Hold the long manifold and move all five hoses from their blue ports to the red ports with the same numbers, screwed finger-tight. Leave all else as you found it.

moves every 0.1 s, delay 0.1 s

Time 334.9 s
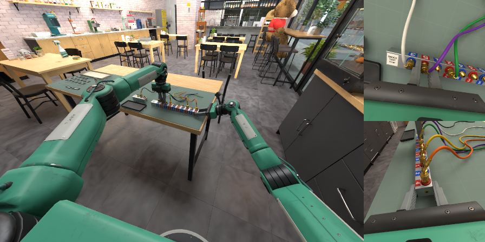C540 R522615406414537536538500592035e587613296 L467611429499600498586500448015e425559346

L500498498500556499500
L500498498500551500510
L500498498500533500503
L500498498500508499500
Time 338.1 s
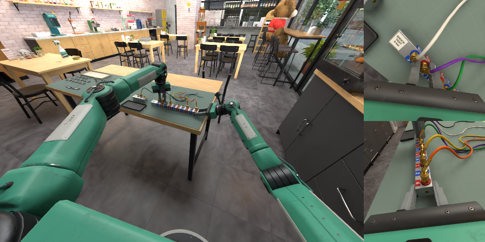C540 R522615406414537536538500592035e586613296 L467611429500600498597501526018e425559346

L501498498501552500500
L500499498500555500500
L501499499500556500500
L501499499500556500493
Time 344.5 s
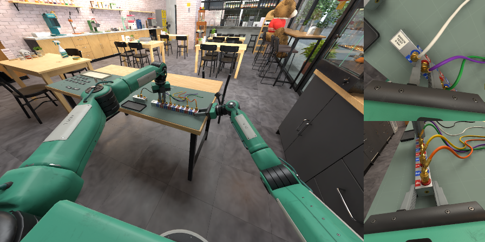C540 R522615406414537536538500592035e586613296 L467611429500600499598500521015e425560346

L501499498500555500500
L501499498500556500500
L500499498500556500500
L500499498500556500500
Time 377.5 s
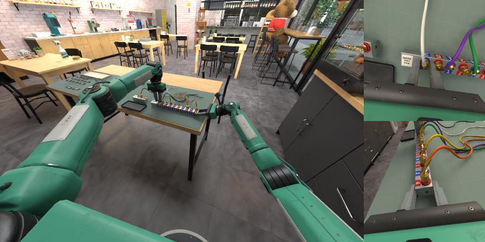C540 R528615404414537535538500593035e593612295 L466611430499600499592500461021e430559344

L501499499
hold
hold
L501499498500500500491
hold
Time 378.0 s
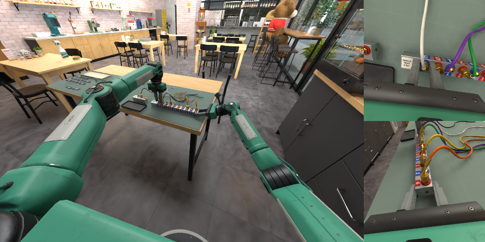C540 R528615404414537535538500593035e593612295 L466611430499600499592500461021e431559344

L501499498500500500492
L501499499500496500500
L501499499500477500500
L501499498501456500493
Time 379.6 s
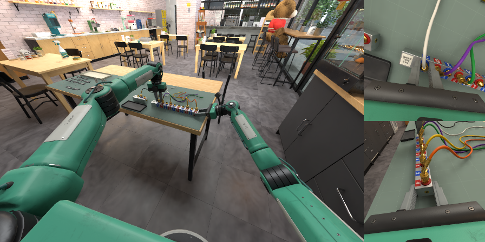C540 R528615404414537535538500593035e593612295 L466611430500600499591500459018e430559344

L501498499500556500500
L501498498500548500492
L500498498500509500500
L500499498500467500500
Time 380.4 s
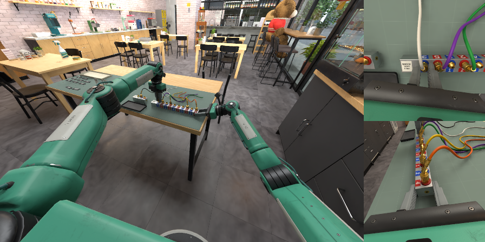C540 R528615404414537535538500593035e593612295 L466611431500600498593500464015e431559344

L500499498500445501500
L501499498500449501510
L501499498500468500503
L501499498500488500500
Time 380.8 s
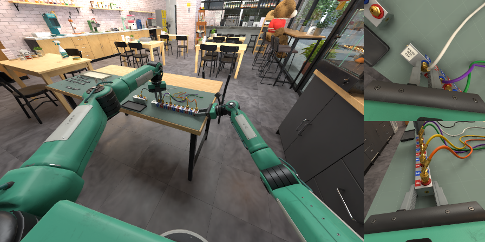C540 R528615404414537535538500593035e593612295 L466611431500600499592501538025e431560344

hold
L501498498500504500500
L500498498500524500500
L500498498500544500500
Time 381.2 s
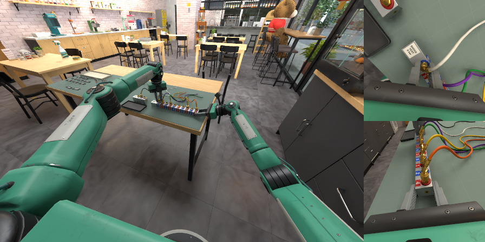C540 R528615404414537535538500593035e593612295 L466611430500600498593501536018e431560344

L500499498500553500500
L501499498500556500500
L501499498500556500500
L501498498500555500500
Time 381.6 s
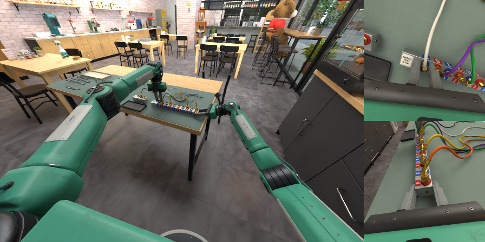C540 R528615404414537535538500593035e593612295 L466611430499600498591500459018e431559344

L500498498500555500500
L500498498500548500492
L501499498500509500500
L501499498500468500493
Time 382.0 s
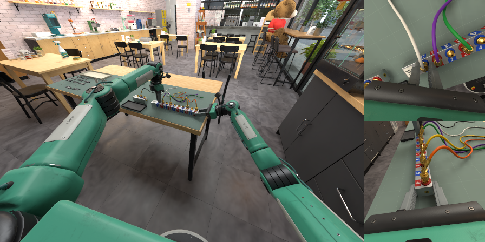C540 R528615404414537535538500593035e593612295 L466611430499600499543499410015e431559344

L501499498500448500500
L501499498501444500500
L501499498501444500500
L501499498500445500500
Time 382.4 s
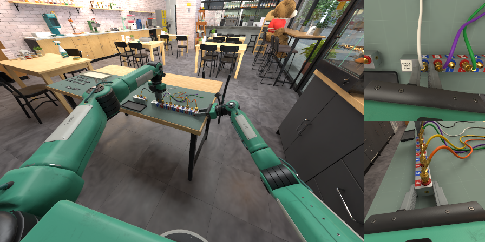C540 R528615404414537535538500593035e593612295 L466611430500600499593500463015e431560344

L501499498500444500500
L501499498501449500510
L500499498500468500503
L500499499500489500500
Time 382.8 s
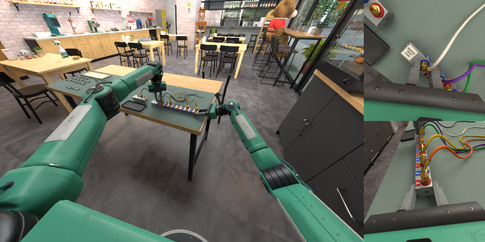C540 R528615404414537535538500593035e593612295 L466611430500600499592500538021e430560344

L501498499500498501500
L501498498500504501500
L500498498500523500500
L500499498500544500500
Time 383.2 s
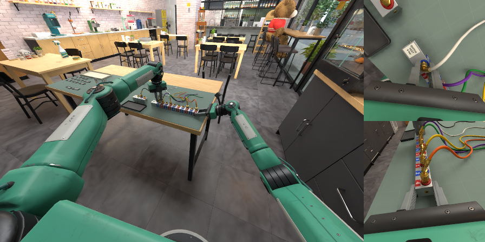C540 R528615404414537535538500593035e593612295 L466611430499600499593501536018e431560344

L500499498500554500500
L501498498500556500500
L500498498500556499500
L500499498500555500500
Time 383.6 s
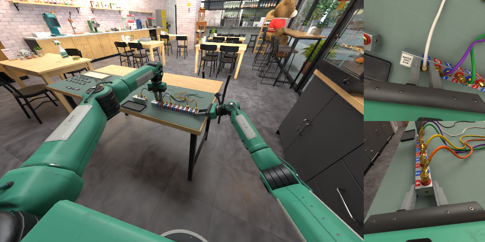C540 R528615404414537535538500593035e593612295 L466611430499600499591500459018e431559344

L500499498500555500500
L501498498500547500492
L501498499500510500500
L501499499500468500500
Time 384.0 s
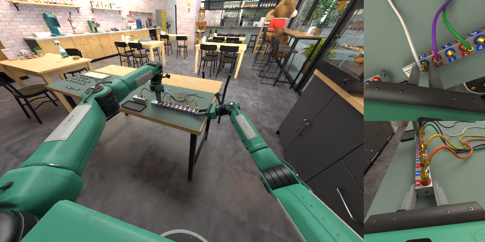C540 R528615404414537535538500593035e593612295 L466611430499600499543499410015e431559344

L501499498500448500500
L501499498500444500493
L501499498500444500500
L501499498501444500500
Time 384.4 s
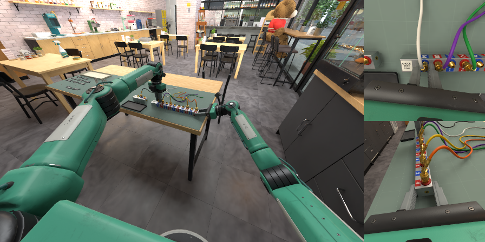C540 R528615404414537535538500593035e593612295 L466611430500600498593500463015e431560344

L501499498501444501500
L500499498500448500510
L500499499500468500503
L500499499500489501500
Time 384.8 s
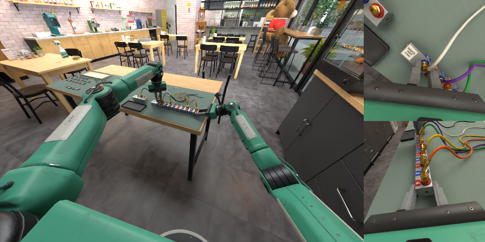C540 R528615404414537535538500593035e593612295 L466611430500600499592500539025e431560344

hold
L501498498500504500500
L500498498500523500500
L500498498500544500500
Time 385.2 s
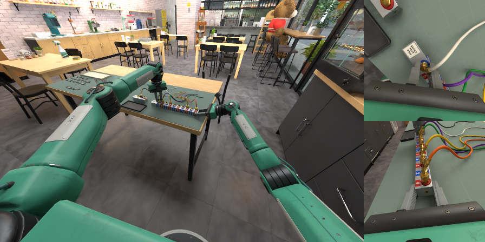C540 R528615404414537535538500593035e593612295 L466611430500600498593501536018e431560344

L500499498500554500500
L501499498500556500500
L501499498500556500500
L501498498500556499500
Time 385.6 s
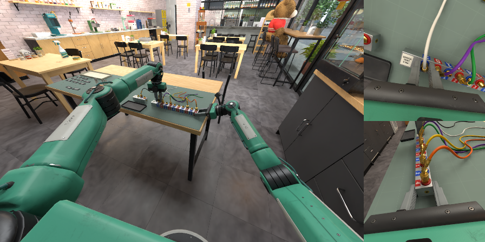C540 R528615404414537535538500593035e593612295 L466611430499600499591500459018e431560344

L500498498500556499500
L500498498500552500500
L501499498500532500500
L501499498500511500500
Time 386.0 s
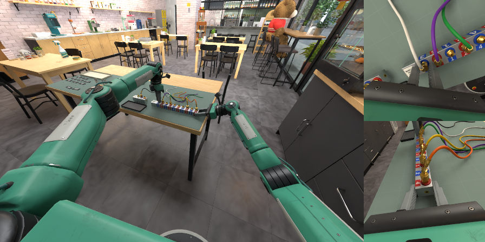C540 R528615404414537535538500593035e593612295 L466611430500600499537499407018e430559344

hold
hold
L501498498500500500492
L501498499500496500500
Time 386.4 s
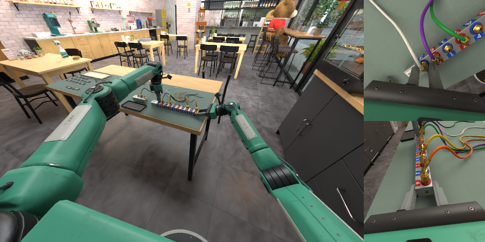C540 R528615404414537535538500593035e593612295 L466611430500600499533499406018e430560344

L501498499500477500500
L501498498500456500493
L501498498500446501500
L501498498500445501500
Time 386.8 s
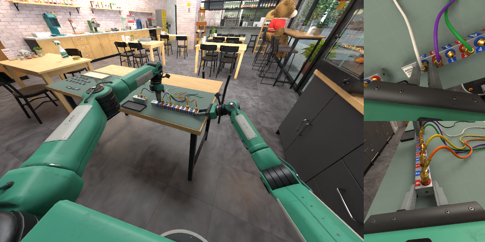C540 R528615404414537535538500593035e593612295 L466611430500600498570499429015e431560344

L501498499501445500500
L500498499501444500500
L500498499501444501500
L500498498501449501510
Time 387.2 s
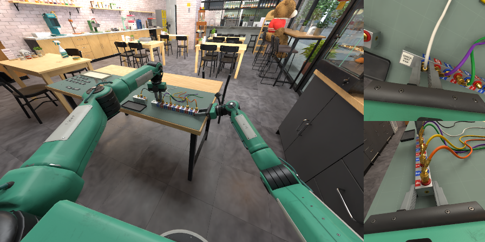C540 R528615404414537535538500593035e593612295 L466611430500600498600500505015e431560344

L500498498501469500503
L500499498500489500500
hold
L501499499500504501500
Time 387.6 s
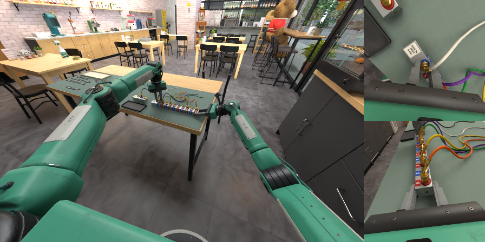C540 R528615404414537535538500593035e593612295 L466611430500600499591501542018e431560344

L500498499500523500500
L501498498500544500500
L500499498500554500500
L500499498500555500500
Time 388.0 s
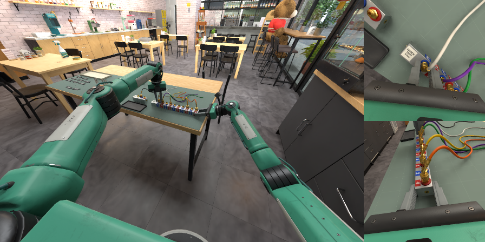C540 R528615404414537535538500593035e593612295 L466611430500600498600500499018e431560344

L501499498500555500500
L501498498500556500500
L501498498500556500500
L500498498500548500492
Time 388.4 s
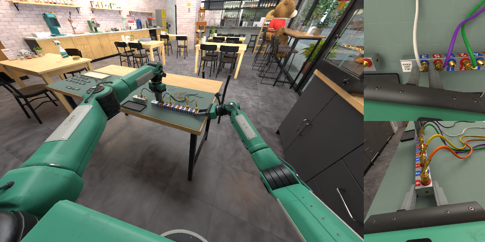C540 R528615404414537535538500593035e593612295 L466611430499600499566500425018e431559344

L500499498500509500500
L501499498500468500493
L501499498500448500500
L501499498501444500500
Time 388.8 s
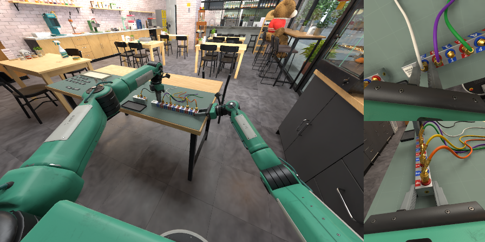C540 R528615404414537535538500593035e593612295 L466611430499600499569499428015e431560344

L501499498501444500500
L500499498500444500500
L500499498500444500500
L500499498500449500510
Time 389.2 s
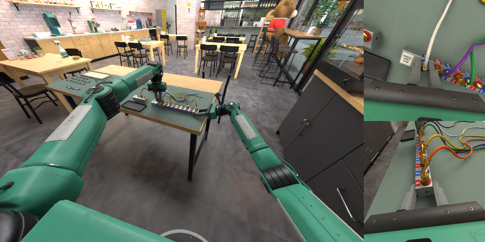C540 R528615404414537535538500593035e593612295 L466611430500600498600500504015e431560344

L500499498500468500503
L501499499500488501500
hold
L501498498501504500500
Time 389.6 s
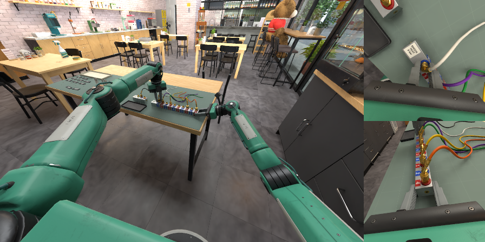C540 R528615404414537535538500593035e593612295 L466611431499600498591501542018e432560344

L499498498500523500500
L500499498500544500500
L502499498500554500500
L500498498500556500500
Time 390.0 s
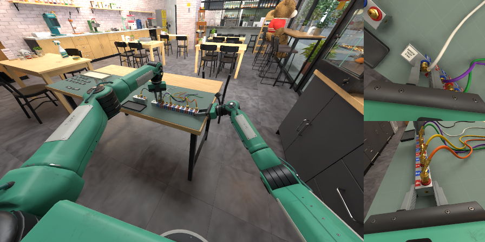C540 R528615404414537535538500593035e593612295 L466611430499600499600501500018e431560344

L500498498500556500500
L500499498500556500500
L501499498500556500500
L501498498500548500492
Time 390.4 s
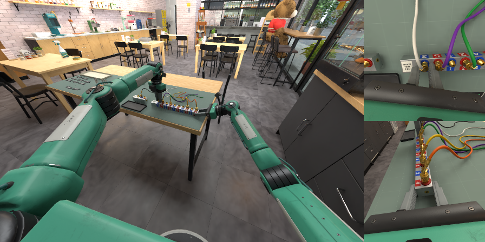C540 R528615404414537535538500593035e593612295 L466611430499600499566500425018e431560344

L501498498500509500500
L501498498500467500493
L501498498500448500500
L501498498500444500500
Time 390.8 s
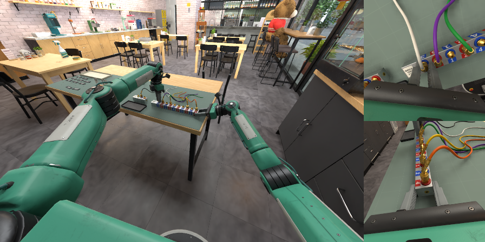C540 R528615404414537535538500593035e593612295 L466611430499600499570500428015e431560344

L500498498500444500500
L500498498501445500500
L500498498501444500500
L500498498500448500510
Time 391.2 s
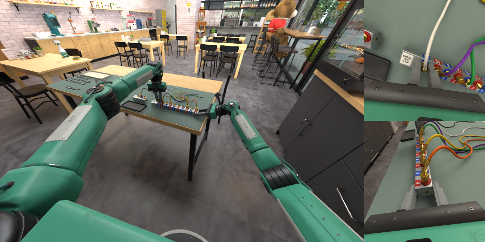C540 R528615404414537535538500593035e593612295 L466611430500600499600500504015e430560344

L500498498500468500503
L501499498500488501500
hold
L501499499500504500500
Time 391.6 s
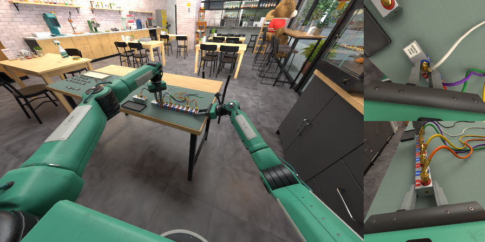C540 R528615404414537535538500593035e593612295 L466611430499600498591501542018e431560344

L500498499500524500500
L500498498500544500500
L500499498500554500500
L500499498500555499500
